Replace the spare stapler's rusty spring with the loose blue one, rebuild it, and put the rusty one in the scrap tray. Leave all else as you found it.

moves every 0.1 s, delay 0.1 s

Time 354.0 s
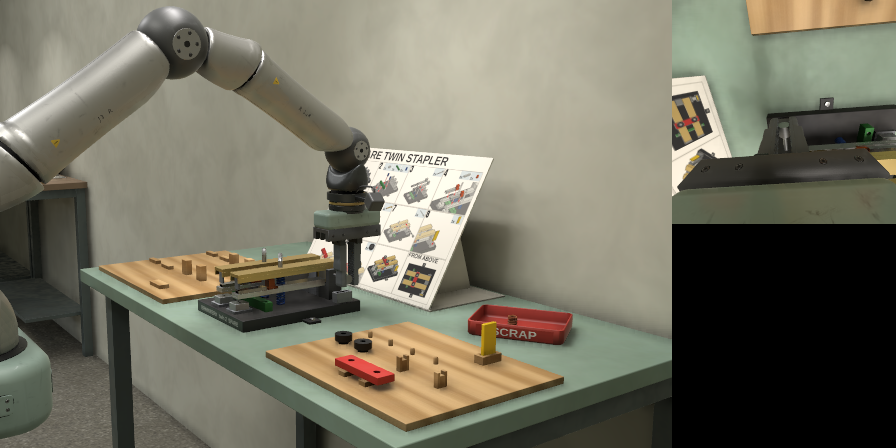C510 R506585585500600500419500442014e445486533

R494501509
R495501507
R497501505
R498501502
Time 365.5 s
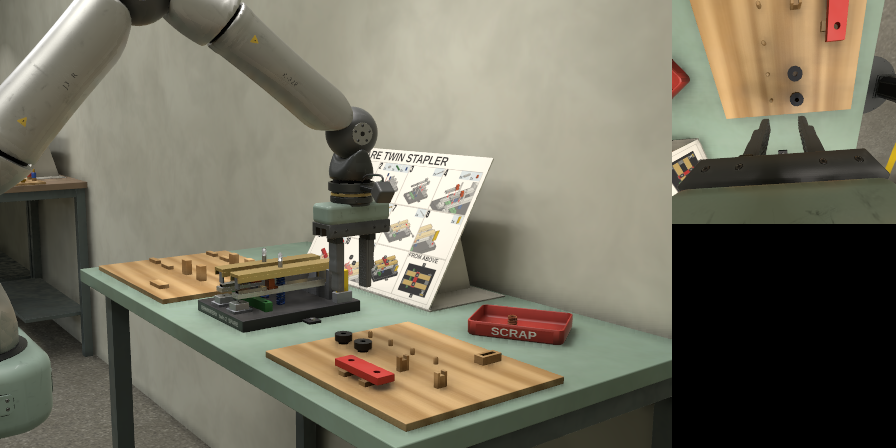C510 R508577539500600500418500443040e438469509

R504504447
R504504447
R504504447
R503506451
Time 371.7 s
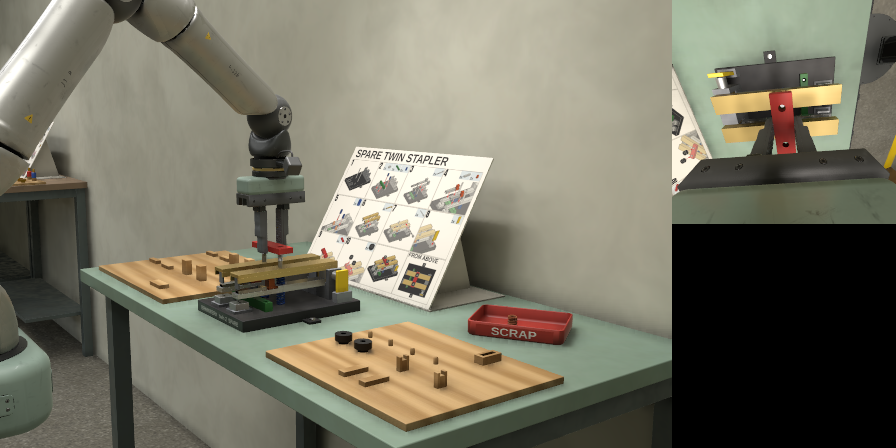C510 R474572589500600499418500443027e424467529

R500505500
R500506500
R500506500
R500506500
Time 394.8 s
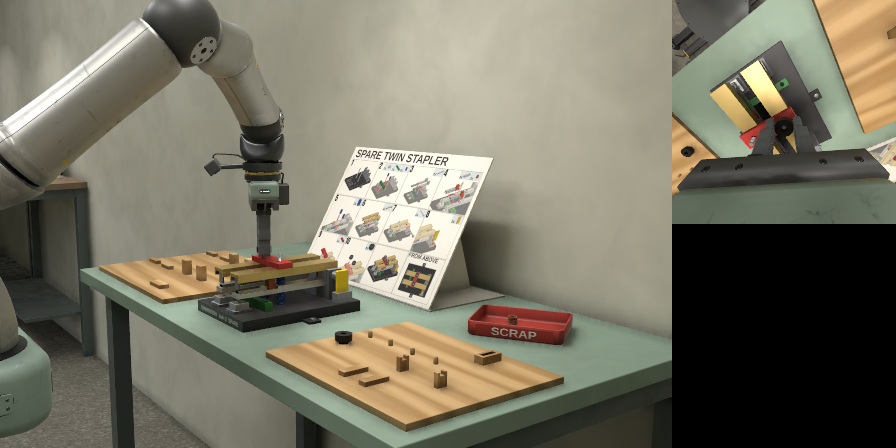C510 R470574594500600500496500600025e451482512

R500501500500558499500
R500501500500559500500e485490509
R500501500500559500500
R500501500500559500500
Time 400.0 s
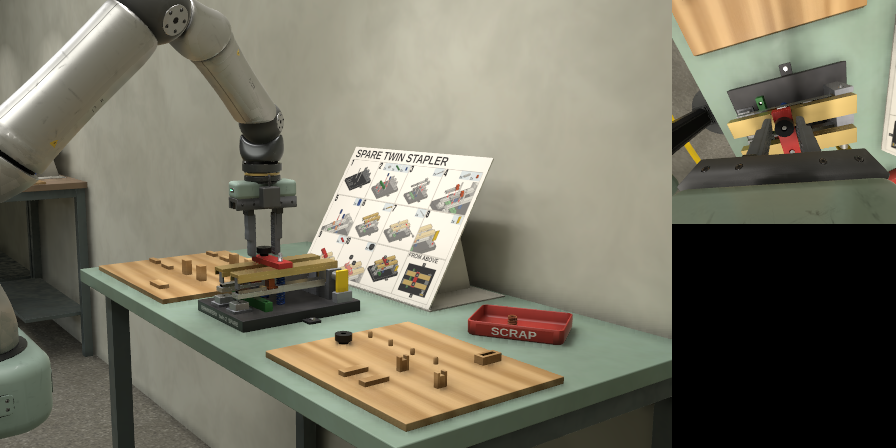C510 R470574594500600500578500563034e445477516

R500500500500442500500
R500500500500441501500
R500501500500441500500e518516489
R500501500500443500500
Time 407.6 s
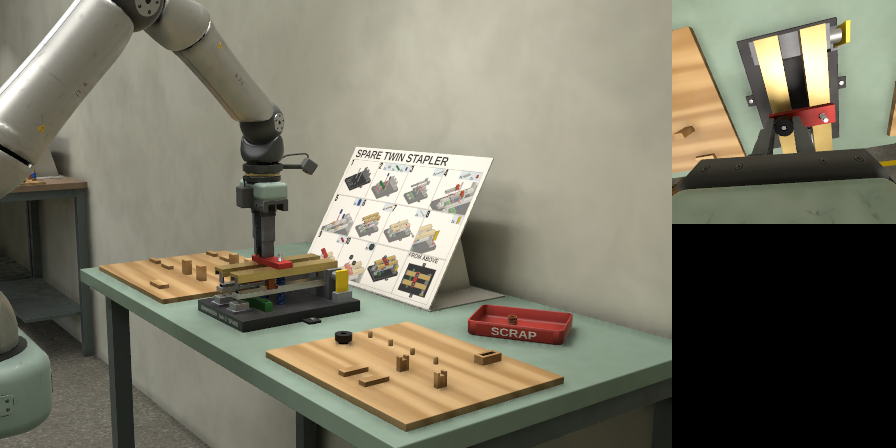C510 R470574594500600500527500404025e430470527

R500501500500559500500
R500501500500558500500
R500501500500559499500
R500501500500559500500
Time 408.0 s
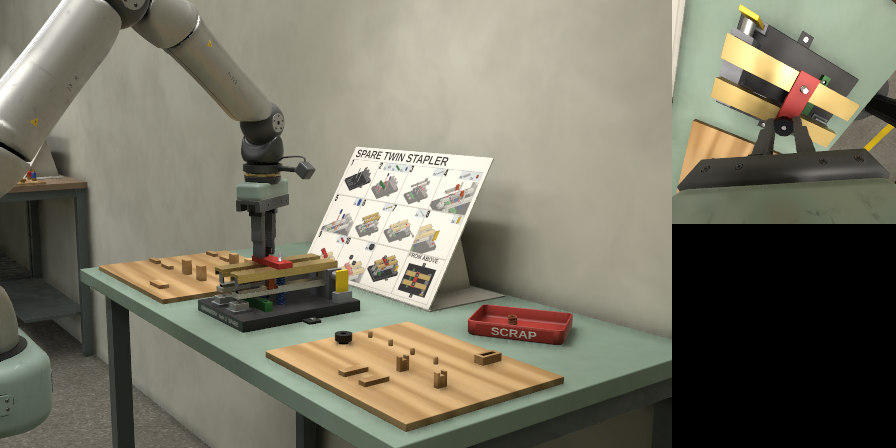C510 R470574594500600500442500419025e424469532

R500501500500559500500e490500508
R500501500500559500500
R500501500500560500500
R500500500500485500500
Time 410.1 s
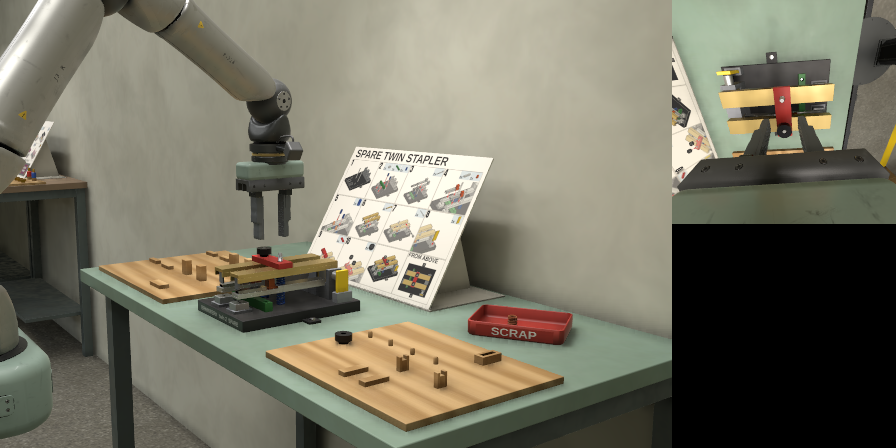C510 R475565587500600500423500437039e420465528

R520509467499468500500
R519509468499468500500
R519509467500468500500
R520508467500468500500
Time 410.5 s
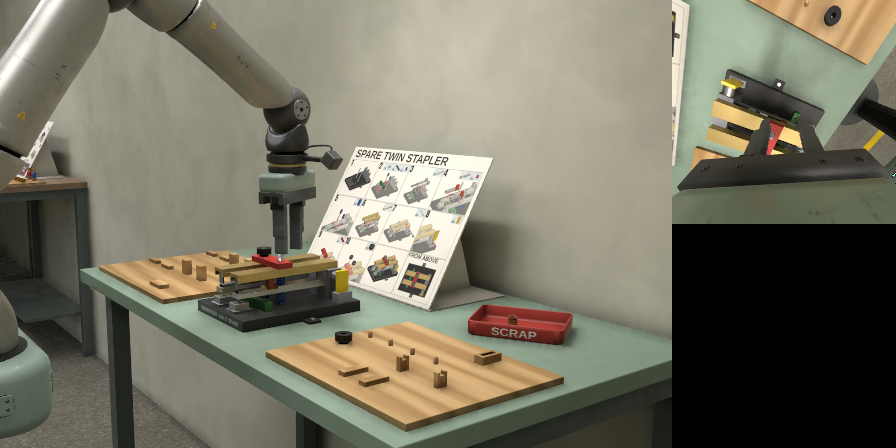C510 R483569572500600500461500408039e425465520

R520508467500468500500e515502480
R520509467500469500500e515503479
R520509467500469500500e514504480
R519508468500468500500
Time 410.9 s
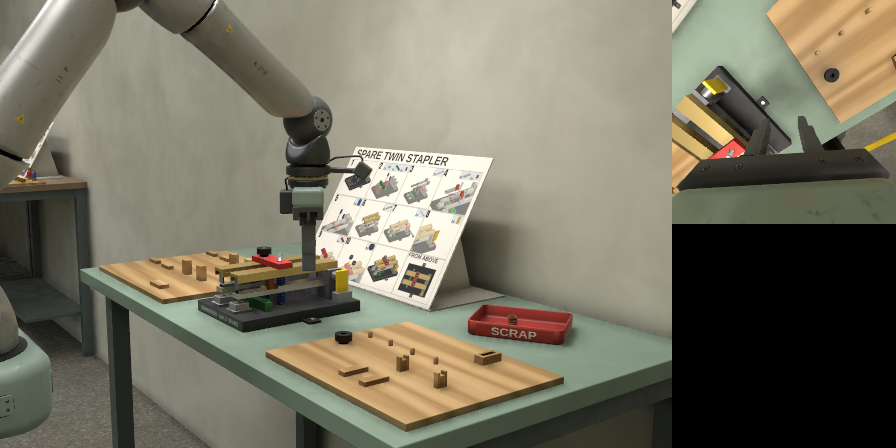C510 R493573556500600500514500401039e433466510

R520508467499468500500
R520509468499469500500
R519510470500470500500
R516511473500473500500
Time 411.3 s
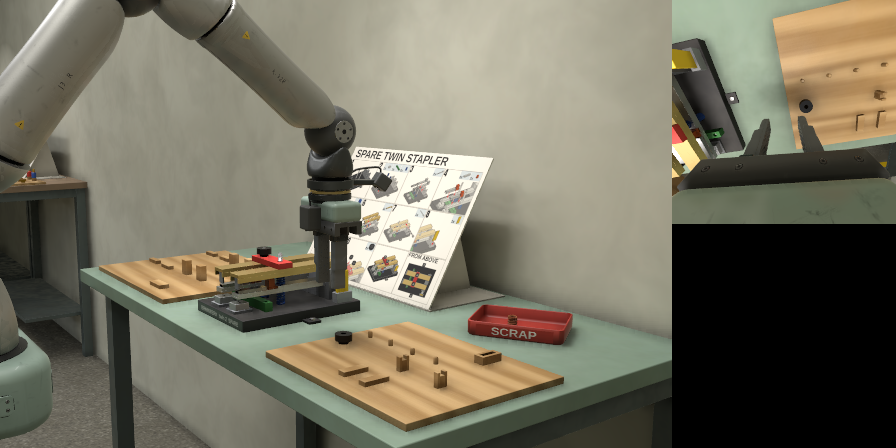C510 R501577544500600500554500416039e437468503

R511514481500481500500
R507517489500489500500
R504517494500495499500
R502514498500498499500
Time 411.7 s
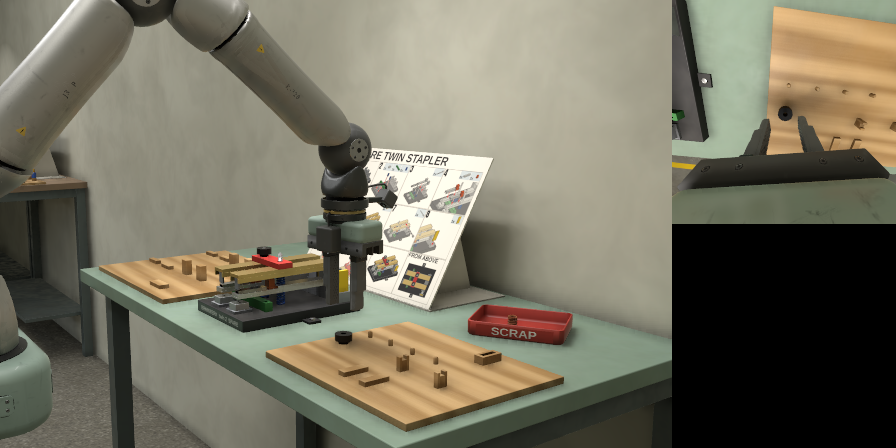C510 R506583536500600500573500432039e443471498

R500509500
R500505500
hold
hold
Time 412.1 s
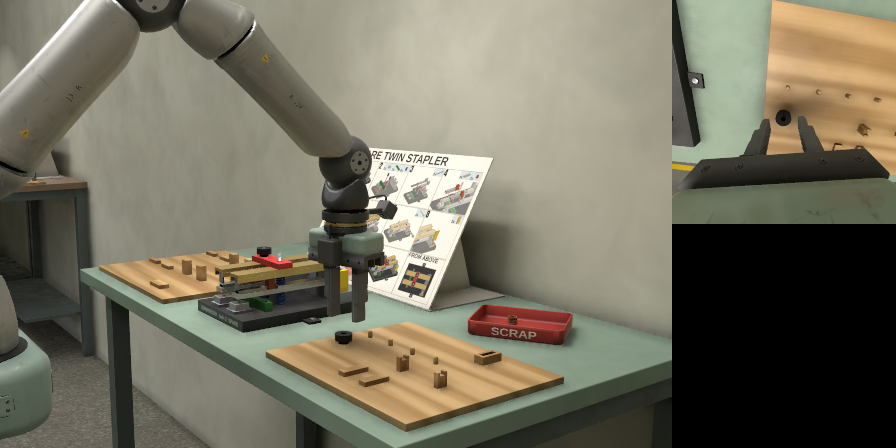C510 R506587536501600500574500433039e445473498

R498505499
R497510498
R498514499
R499517500
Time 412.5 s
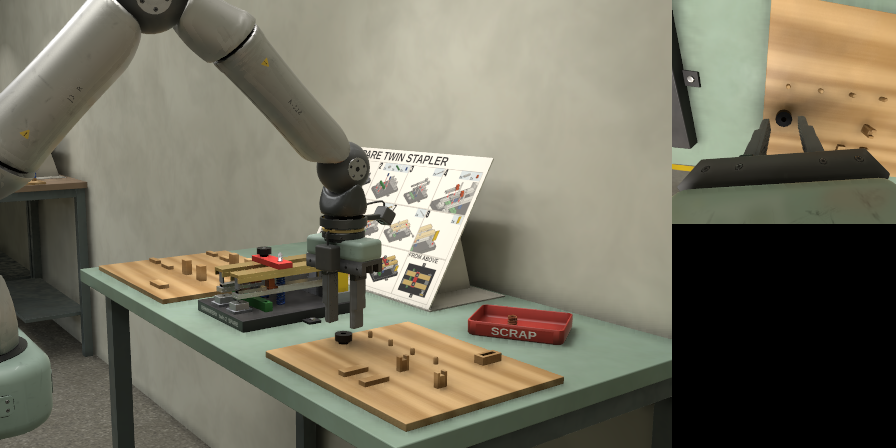C510 R505589535501600500574500433039e445473498

R499516500
R500512500
hold
R500502500
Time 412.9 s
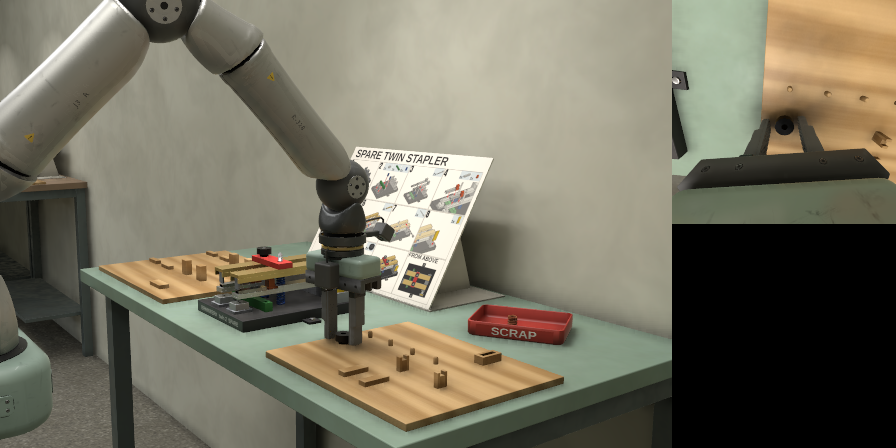C510 R505595535500600500574500432039e448476500

hold
R500500500500500500461
hold
hold
hold
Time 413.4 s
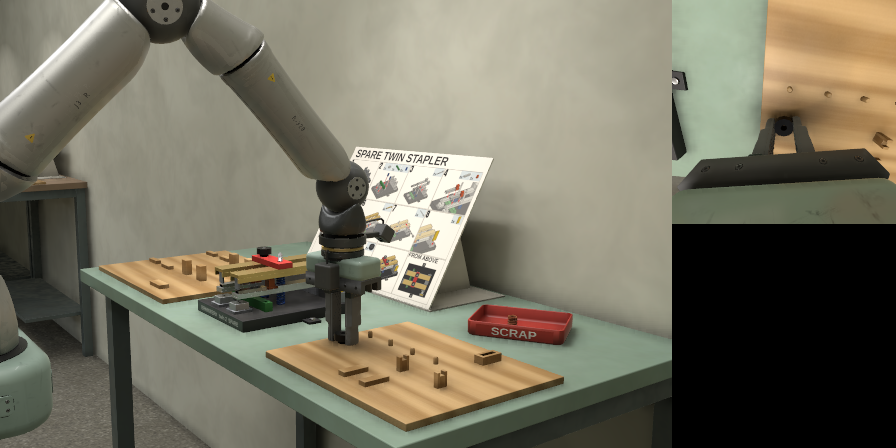C510 R505596536501600500574500432024e448476500

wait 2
R500494500
R500487500500498500500
R498481504500492500500
R495479509500485500500
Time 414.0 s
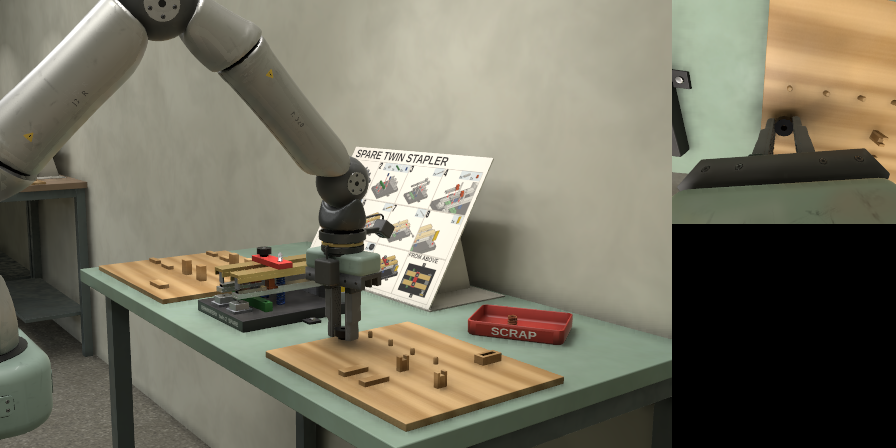C510 R505593536501600500575500433024e447475499

R490481516500473500500
R487484522500461501500
R485486526500456501500e499498495
R485487526500454500500e500499495
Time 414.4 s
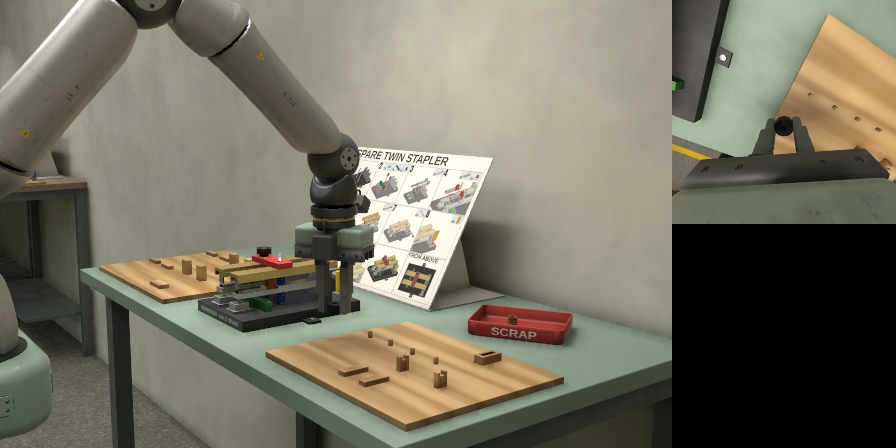C510 R501585542500600500595500468024e444472498

R485487526500454500500e500500497
R485487527500454500500e501501499
R485487527500454500500e502502499
R485487526500454500500
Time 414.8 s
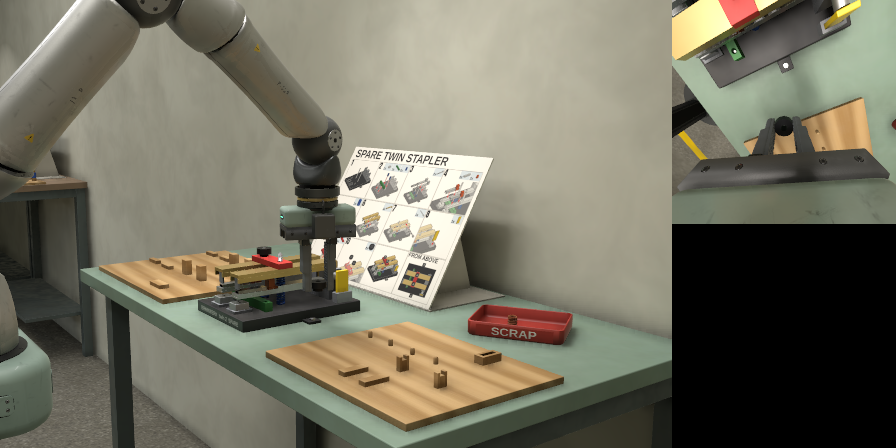C510 R494579554500600500593500537024e444472496

R485487526500453500500
R484487527500453500500
R484487527500454500500
R485487526500454500500
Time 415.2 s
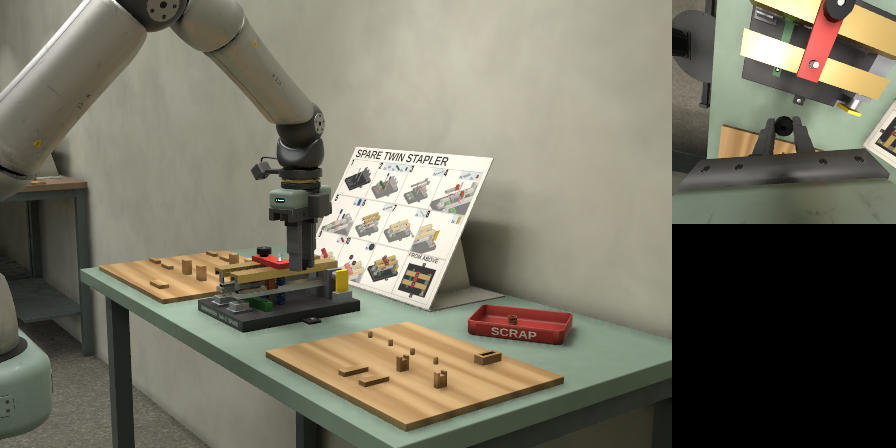C510 R486572567500600500538500592024e446473497

R485487526500454501500
R485488526500455501500
R487491523500460500500e511511505
R489495518500468500500
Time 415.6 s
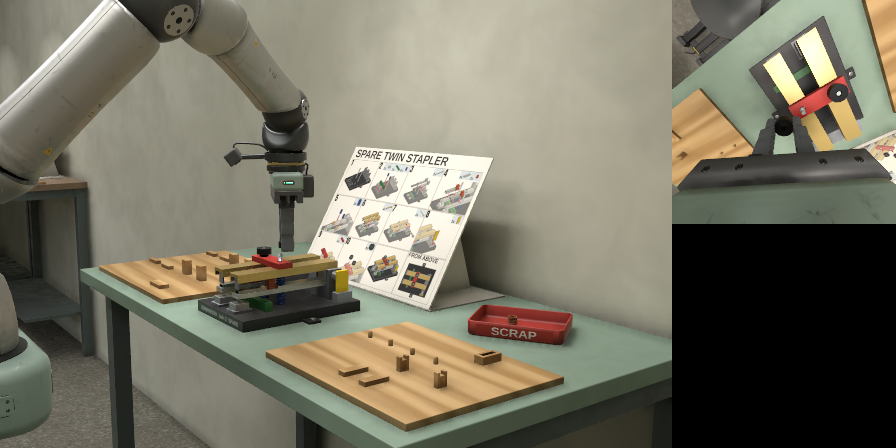C510 R480567578500600500471500596024e450477500

R494503511500481500500
R497508505500492500500
R499508502501497500500
R500505500
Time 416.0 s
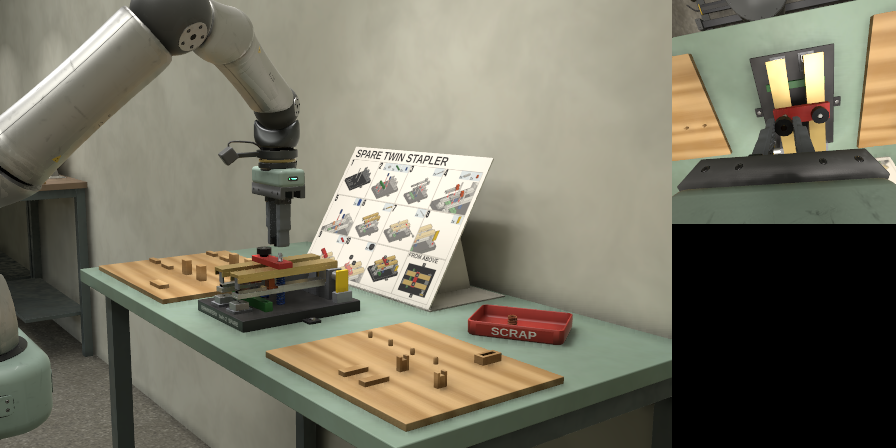C510 R477568582500600499448501585024e452480501

R500502499500500500500
hold
hold
R502501501
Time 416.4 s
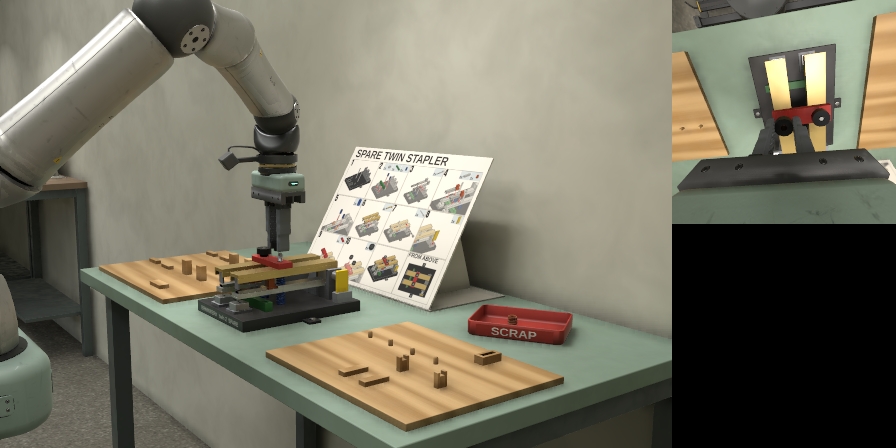C510 R477569582500600500447500585024e452480501

R504502502
R503505502
R501507500
R500507500
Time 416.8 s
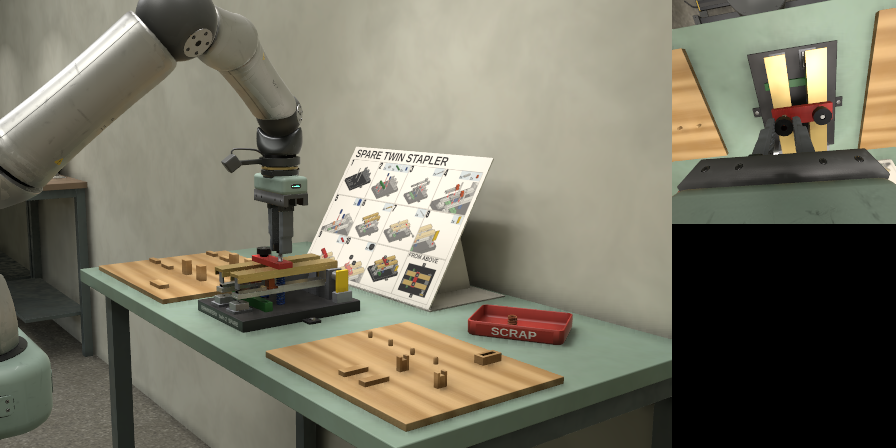C510 R478571583500600500447500585024e453481502

R500507500500502500500
R500504500500513500500
R501501500500526499500
R501500500500541499500
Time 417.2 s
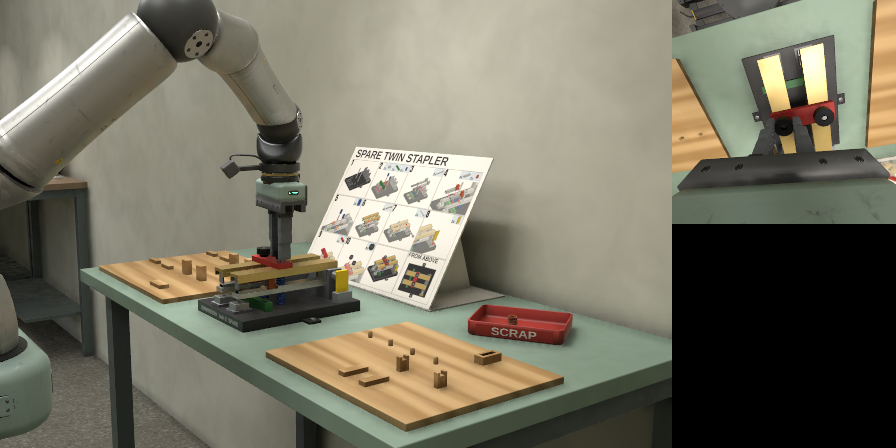C510 R478573583500600500465500594024e452481503

R501500500500553499500
R501500500500558500500
R501500500500559500500e486490512
R501500500500558499500
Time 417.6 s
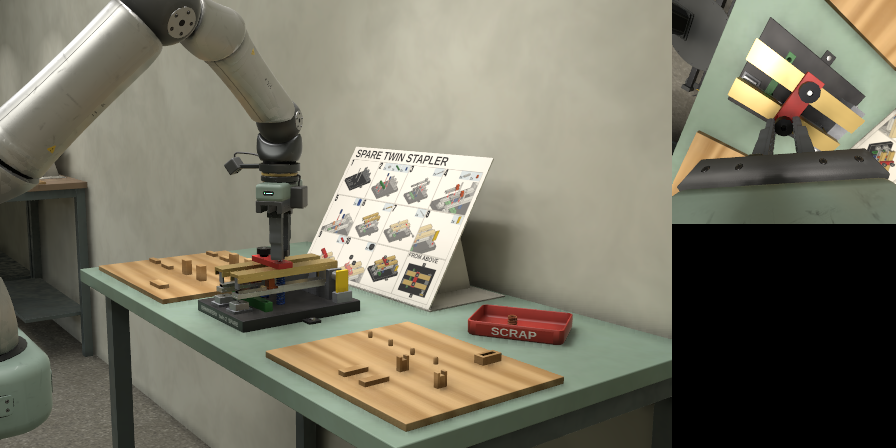C510 R478573583500600500537500593024e447476507

R501500500500559500500
R501500501500559500500
R501500501500559500500
R501500501500559500500
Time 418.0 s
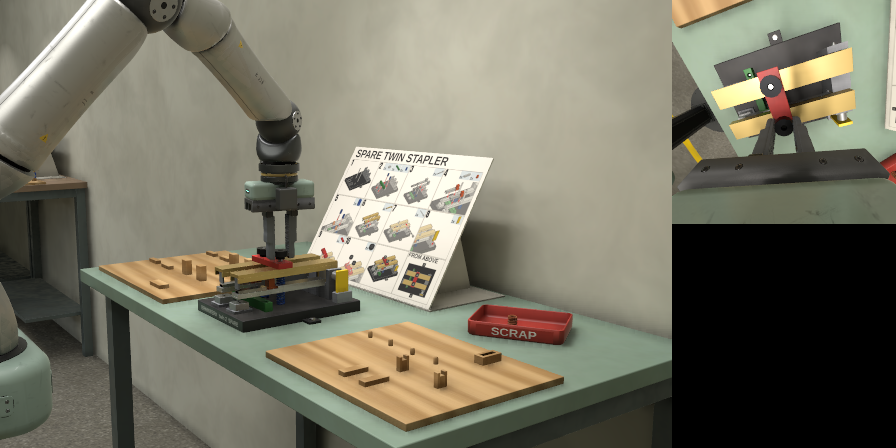C510 R478573583500600501596500529024e440472512

R501500501500559500500e489495512
R501500501500559500500
R501500501500559500500
R501500501500559500500
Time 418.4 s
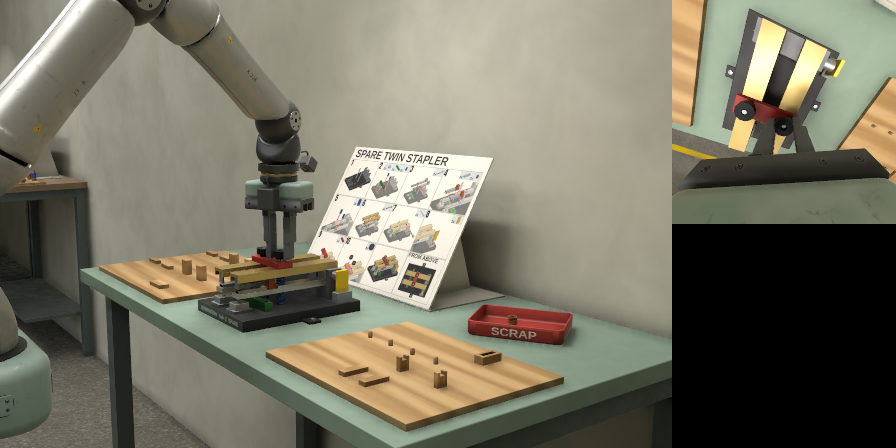C510 R478573583500600500576500435024e433469519

R502500500500559500500
R502500500500558500500
R502500500500559500500
R502500500500559500500
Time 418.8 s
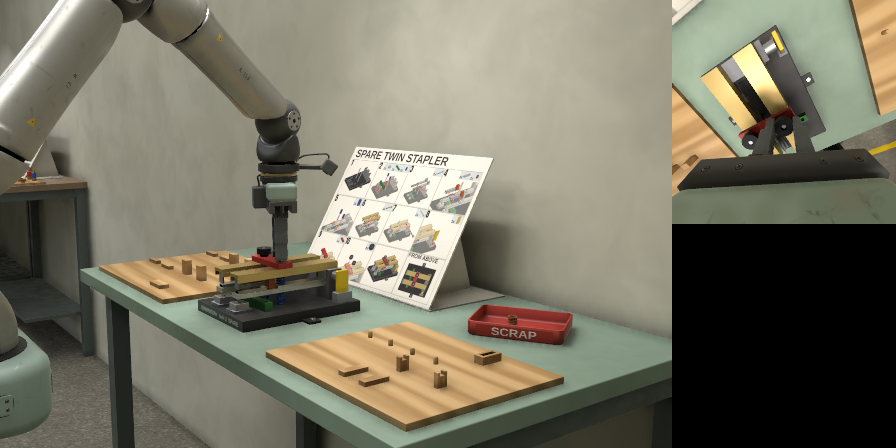C510 R478573583500600500496500400024e428468524

R502500500500559500500e492499509
R502500500500559499500
R502500500500559499500
R502500500500559499500
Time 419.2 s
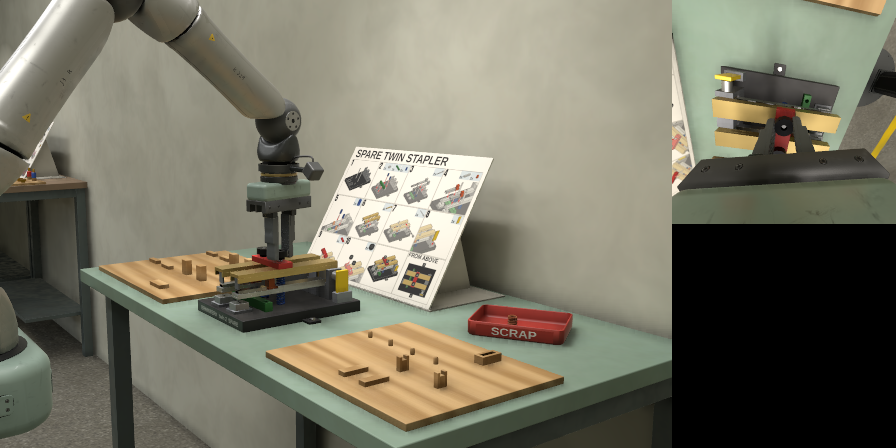C510 R478573583500600500427500432024e425467527

R502500500500559499500
R501500500500559499500
R501500500500557499500
R501500500500546500500
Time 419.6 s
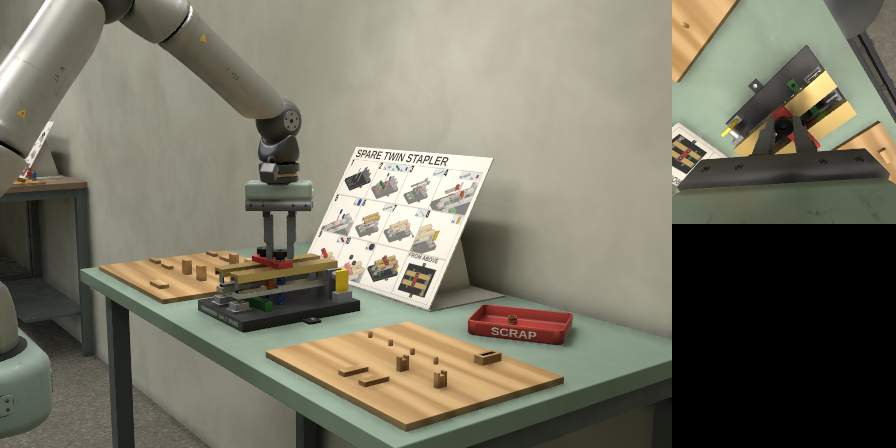C510 R478573583500600500401500514024e420467532

R501500500500533500500
R501500500500518499500
hold
hold
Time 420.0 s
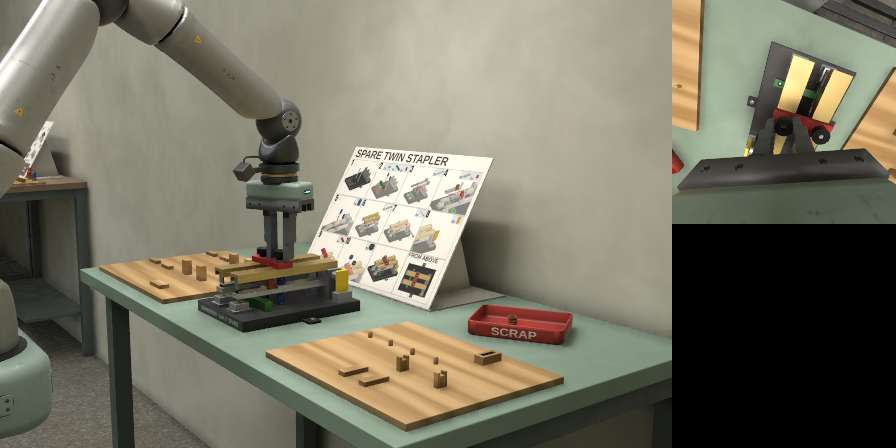C510 R478573583500600500416500554024e417468535

R501500500500500500510
hold
hold
hold
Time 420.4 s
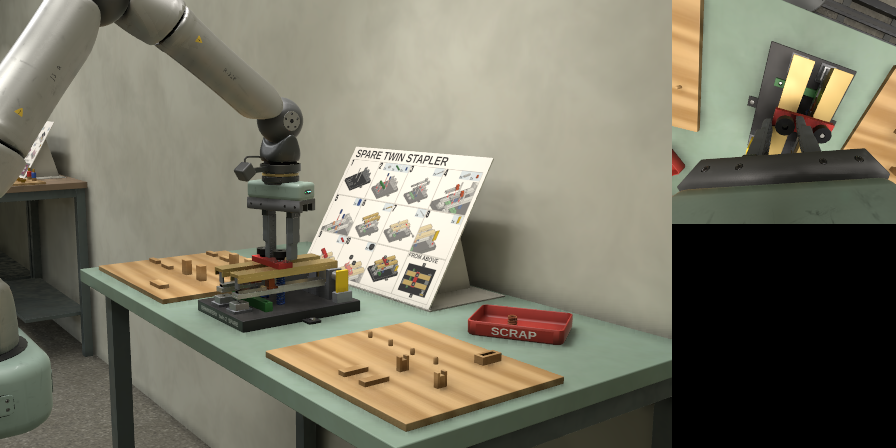C510 R479573583500600500416500554034e417468535

R500501500500497500500
R500501500500487500500e504500495
R500500500500474500500
R500499500500459500500
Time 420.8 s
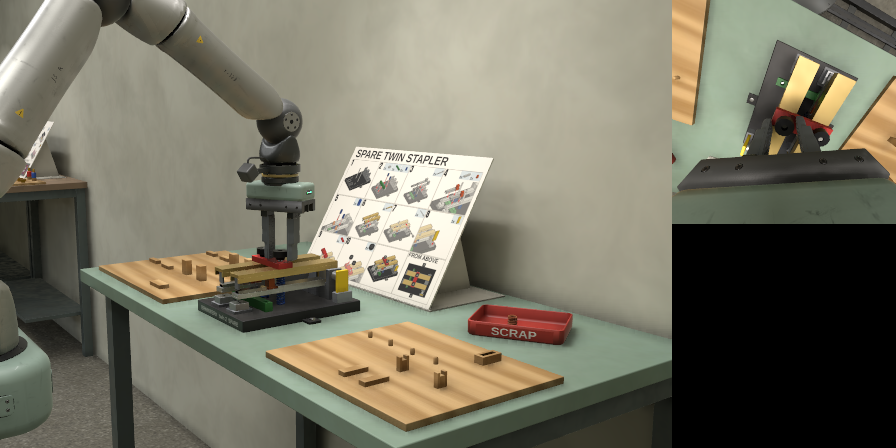C510 R478574583500600500409500542034e418468535

R500500500500447500500
R500500500500442500500
R500500500500441500500
R500500500500441500500
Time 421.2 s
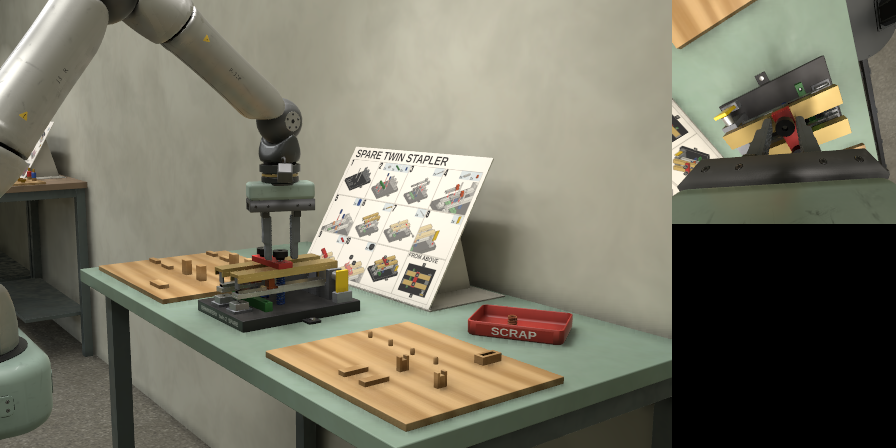C510 R478573583500600500407500464034e422467531

R500500500500442500500
R500500500500442500500e513500487
R500500500500441500500
R500500500500441500500
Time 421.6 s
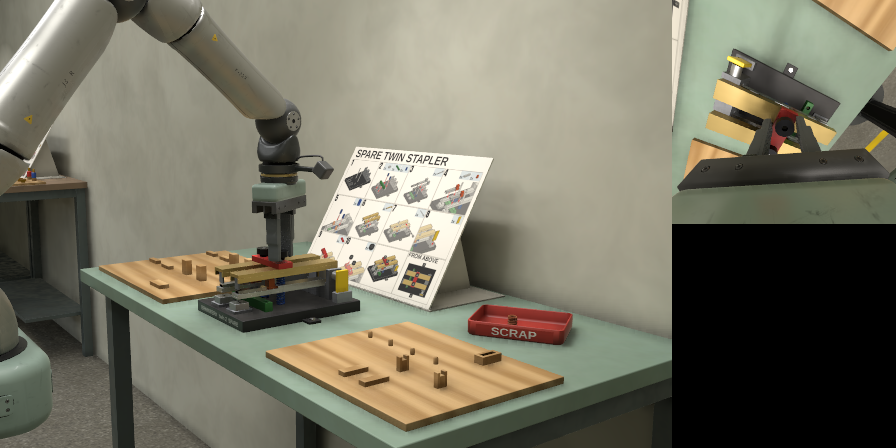C510 R479573583501600500481500402034e428467524

R499500500499441500500
R500500500499442500500
R501501500500442500500
R500501500500441500500
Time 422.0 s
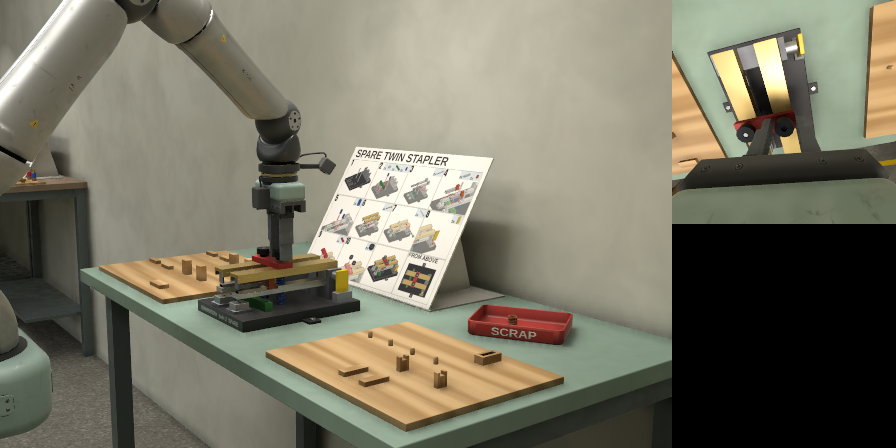C510 R478573583501600500555499417034e431468521

R500500500500441500500e515505486
R500500500499441500500
R500500499499441500500
R499500500500442501500
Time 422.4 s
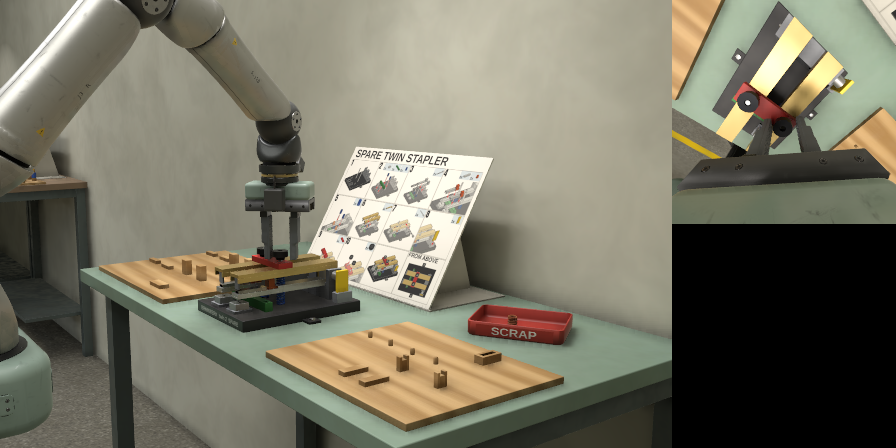C510 R478573583501600500600499503034e438471514

R500500500500442501500
R501500500500441500500
R500500500500441500500
R500500500500441500500e516512486
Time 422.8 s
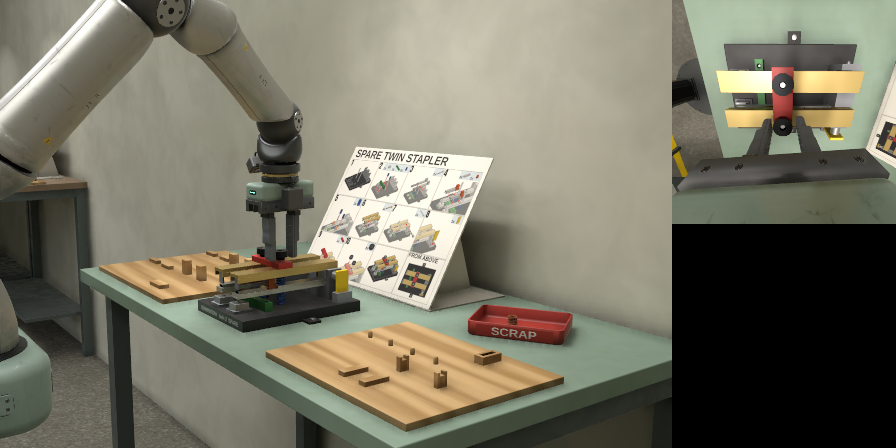C510 R478573583500600500569500573034e443473511

R500501500500441500500
R500500500500442500500
R500500500500443500500
R500500500500453500500
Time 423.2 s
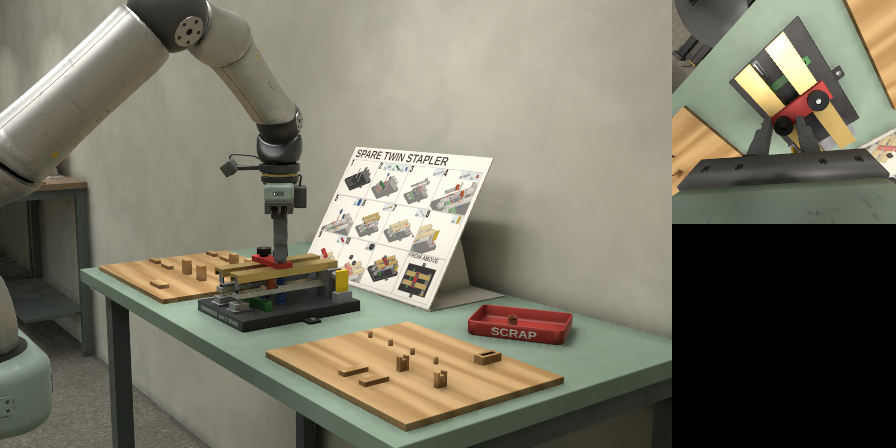C510 R478573583500600500487500599034e450478505

R500500500500467500466
R500500500500483500500
R500501500500495500500
hold
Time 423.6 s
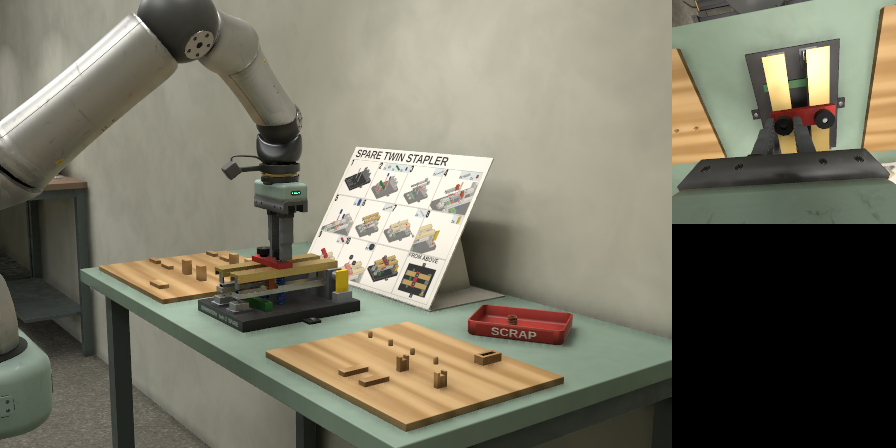C510 R478573583500600500447500585025e453482503

R500501500500502500500
R500501500500512500500e500499500
R500501500500526500500
R500501500500541500500
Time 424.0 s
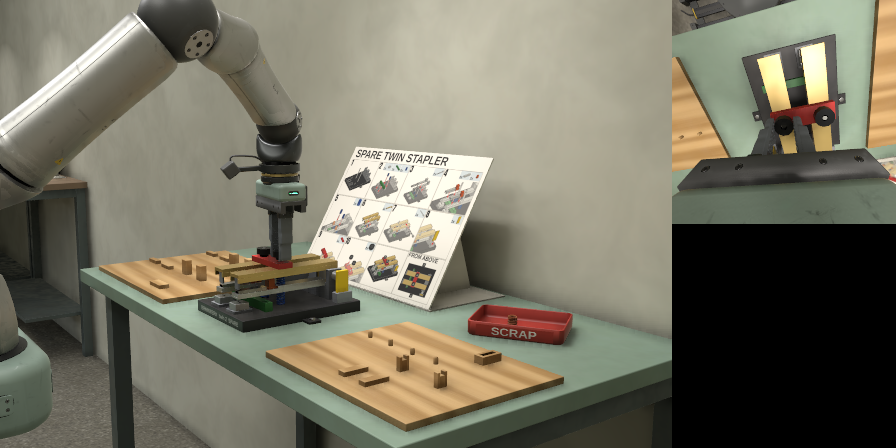C510 R478573583500600500459500591025e453482503

R500501500500553500500
R500501500500558500500
R500501500500559500500
R500501501500559500500
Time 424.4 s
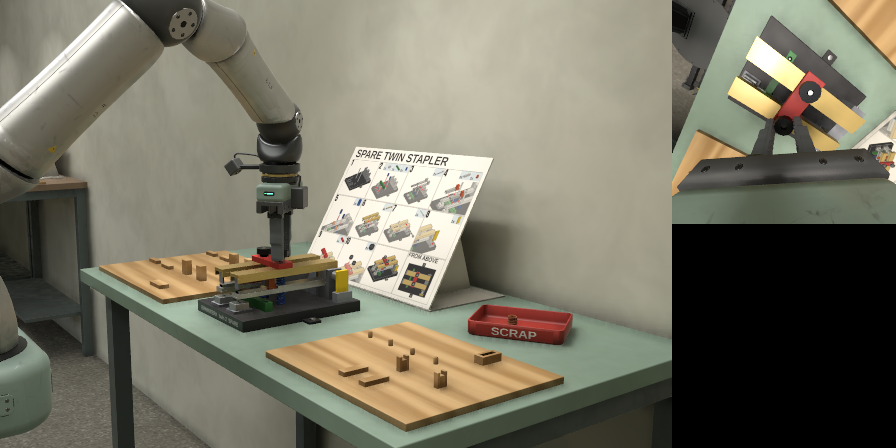C510 R478573583500600500547500588025e446475508

R500501501500559500500e486491511
R500501501500559499500
R501501501500559499500
R501501501500559500500
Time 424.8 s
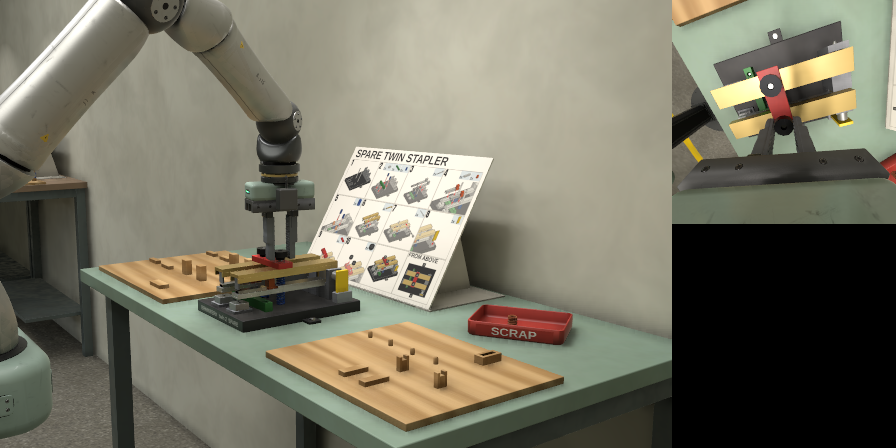C510 R478573582500600500596500530025e441472512

R501501502501559499500
R501501502500559499500
R502501502500559499500e489497510
R502501501500559499500
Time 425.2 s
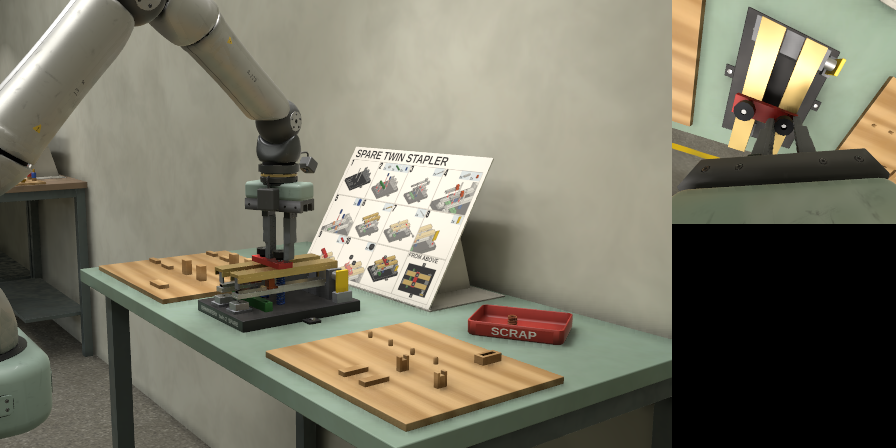C510 R478573583500600500583500444025e434469518

R502501501501559499500
R502501501500559499500
R502501501500559499500
R502501501500559499500
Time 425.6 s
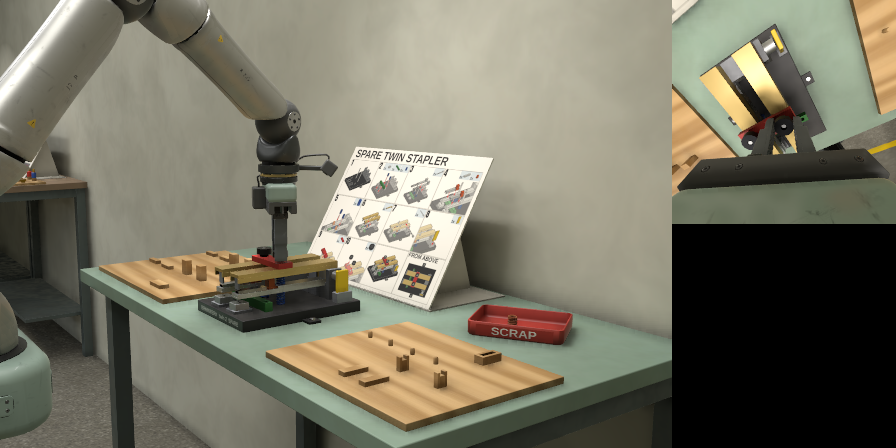C510 R478573583500600500496500400025e428468524

R502501500500559499500
R502501500500559499500
R502501500500558499500
R502501499500559499500
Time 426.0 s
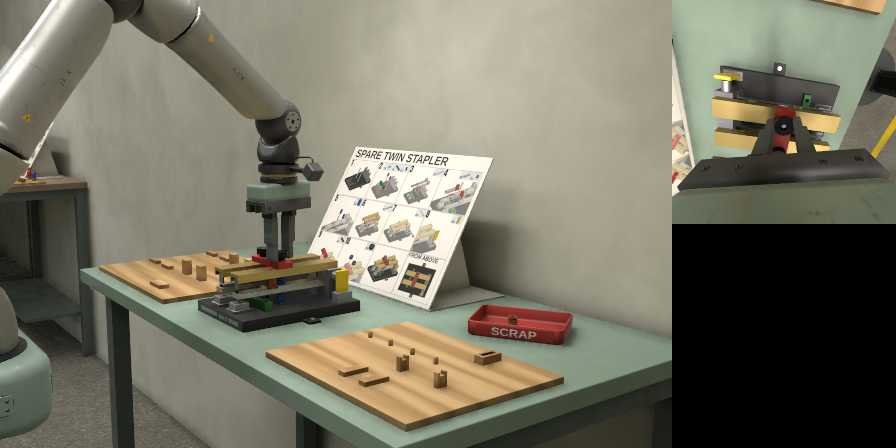C510 R478573583500600500427500432025e424467528

R502501499500559499500e492500509
R502501499500559499500
R502501499500557500500
R501501499500546500500
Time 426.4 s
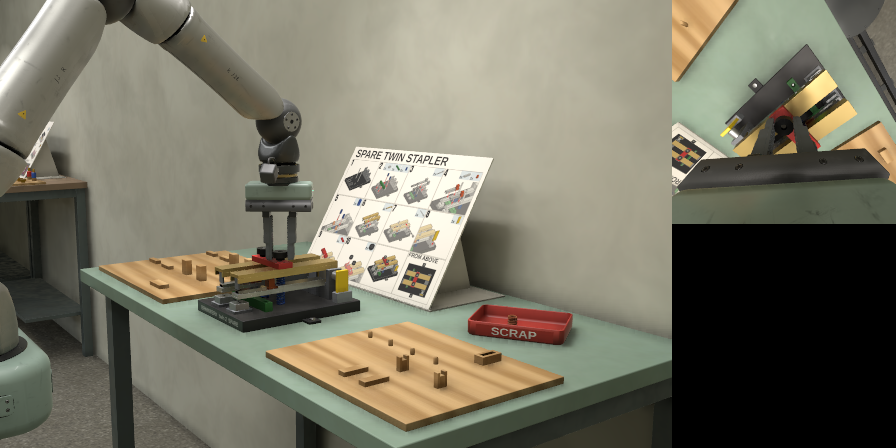C510 R478573583500600500401500514025e420467532

R501501499500533499500
R501500499499518500500
R501500499499506500500
hold
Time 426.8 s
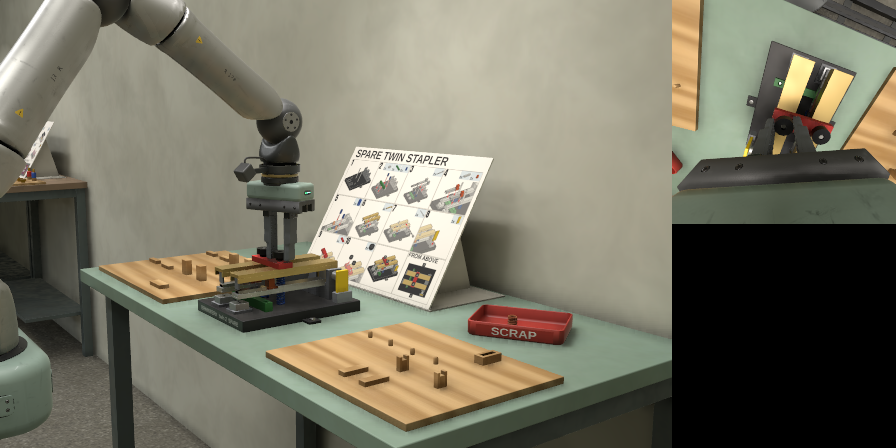C510 R478574583500600500415500553025e418468535

hold
R501500499500500499510
R501500499500500499508
R500501500500499500500
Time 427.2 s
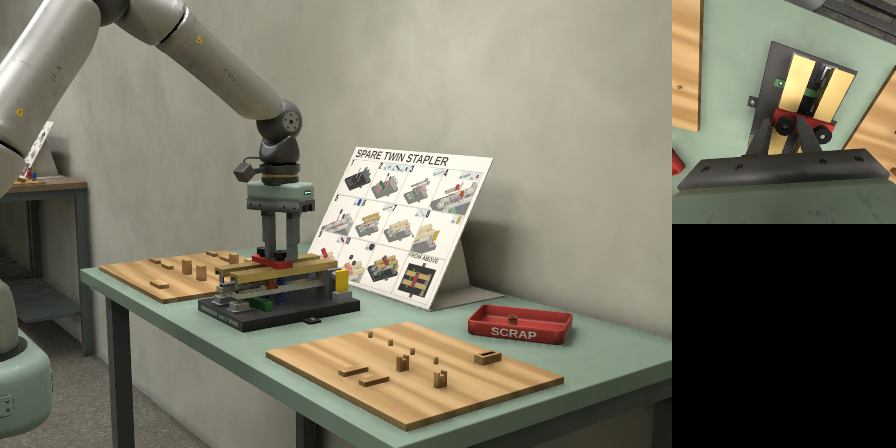C510 R479573583500600500416500554035e417468535

R499501501
R499500501500493500500
R500500500500481500500
R501500499500467500500
